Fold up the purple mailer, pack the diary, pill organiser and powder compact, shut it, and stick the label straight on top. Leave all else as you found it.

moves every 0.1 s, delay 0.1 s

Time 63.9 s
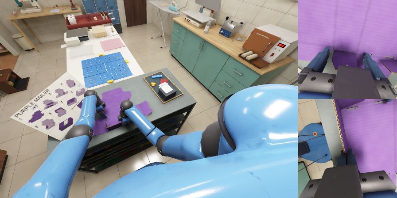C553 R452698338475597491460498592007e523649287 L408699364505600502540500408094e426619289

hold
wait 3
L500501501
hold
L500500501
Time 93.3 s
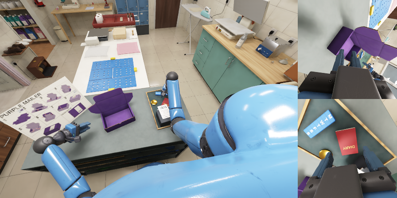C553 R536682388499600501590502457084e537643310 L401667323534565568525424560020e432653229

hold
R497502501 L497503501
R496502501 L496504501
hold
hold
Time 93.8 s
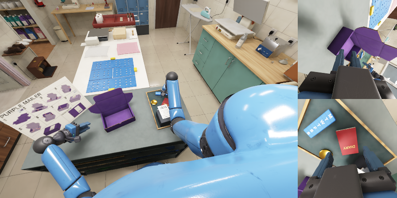C553 R535683388499600501590502457084e537643310 L401667323534565568525424560020e432653229

R499501501
hold
R499503501
R500519500499500499500
R501536500498499499500
R501538500499499499500
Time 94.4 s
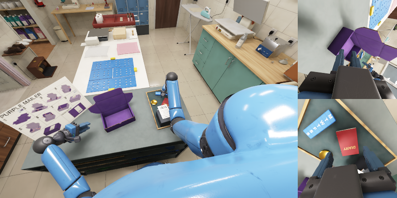C553 R536688388500600500590500457084e537643310 L401667323534565568525424560020e432653230

R500531500
R499523500
R499515500
R499508501
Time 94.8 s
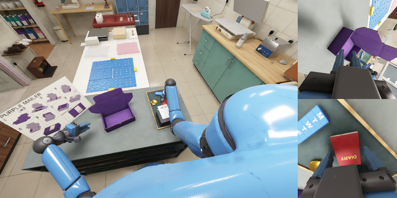C553 R536700388500600500591500458084e537644308 L401667323534565568525424560020e432653229

hold
R498501501
R498501501500500500479
hold
hold
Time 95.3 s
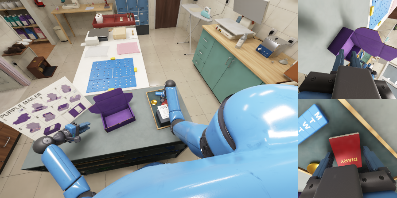C553 R536701388500600500591500458084e537643309 L401667323534565568525424560020e432653229

R499501500
hold
hold
hold
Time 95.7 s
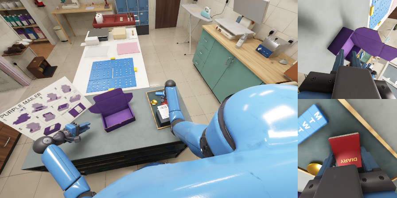C553 R536701388500600500591500458067e537644308 L401667323534565568525424560020e432653230

hold
R498501501500500500495
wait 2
R499486500 L498498506499498492496
R499470500 L497494511498497484500
R497456500500495500500 L497492512498497482500
R492449499500490500500 L498492512497498482500
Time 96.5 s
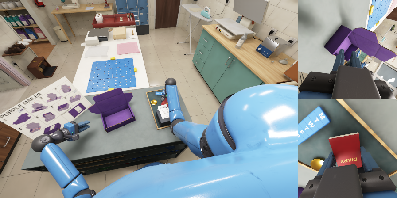C553 R536692388500600500591500458067e537643309 L400665326541560568511422562020e427652234

R477457493505489500500 L498492512497498482500
R460472485509489500500 L498493512496498482500
R448487480507488500500 L497493512496499482500
R443497478503488501500 L497492512496499482500
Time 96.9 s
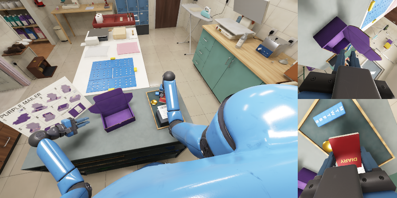C553 R521675382499599510597504477067e532646303 L400660332556549567485427566016e420650240

R442502478501488501500 L498492513495499482500
R443503480500488501500 L498493514494500482500
R443504480499488501500 L498493513494501483500
R443503479498489500500 L498492513493501483500
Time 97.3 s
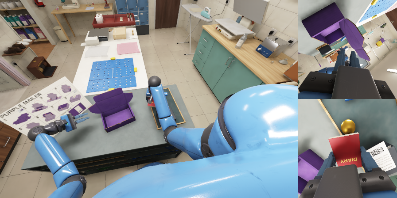C553 R496675372496599511600505495067e525647298 L400655337568537563467439572016e414646246

R442503479498489500500 L498492513493501483500
R443503479497488500500 L497493512493501483500
R443504479497488498500 L497493512493502483500
R443504479496489497500 L498492513492503484500
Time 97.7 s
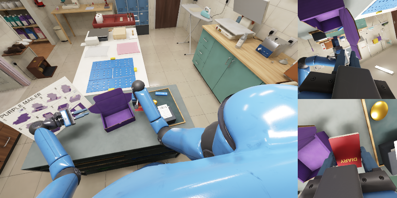C553 R474676364496600507599503511067e515645298 L400652342577526559455456578016e408642253

R444504479495489497500 L498492513492503484500
R444504480495488497500 L497493513492503484500
R443504480497488498500 L497493513491504485500
R443506480499489500500 L497493514491505485500
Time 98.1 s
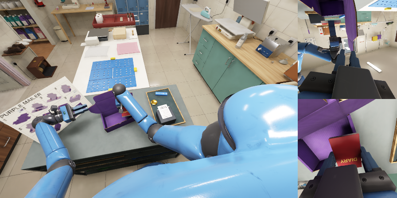C553 R447677352501600500595499531067e500638300 L400646348585511551452481585016e402635261

R445513484500489501500 L497493514491505485500
R449519490500489501500 L497494513491505486500
R468514496 L497498509494503492500
R488506500500498501500
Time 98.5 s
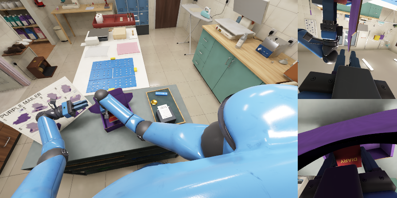C553 R428682347501600500590499544067e489630301 L400643352590501544456499590016e397626269

L497503503500500500500
L498503502
R499502502
hold
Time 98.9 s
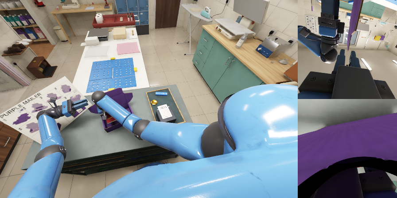C553 R427682347500600500590500544067e489630301 L400643352590500544456500590016e396626269

hold
R497503502 L495504503
R497504503 L495504504
hold
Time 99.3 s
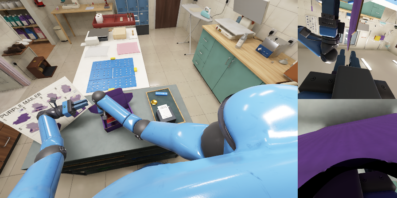C553 R427683347500600500590500544067e489630301 L400643353590500544456500590016e396625270

hold
hold
hold
R497508501500500499500
